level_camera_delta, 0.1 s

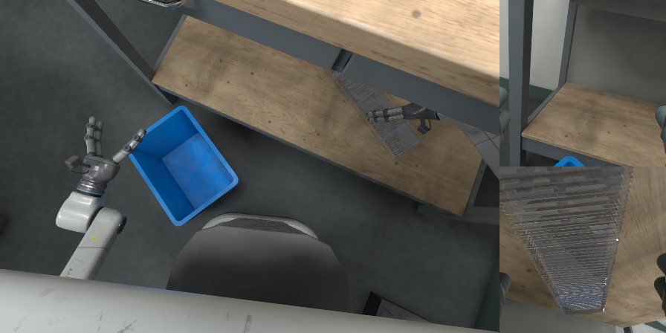R 445 749 320, -33 84 44, -85 -7 -52, 126, tips 0 -75 146, 12 74 147, -12 74 147. L -382 549 187, 27 7 96, 96 -14 -26, 126, tips 0 75 145, 12 -74 147, -12 -74 147. Camera 1096, -5 99 15, 100 5 0

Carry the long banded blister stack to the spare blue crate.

R504503503501499498500 L500500500500500500500
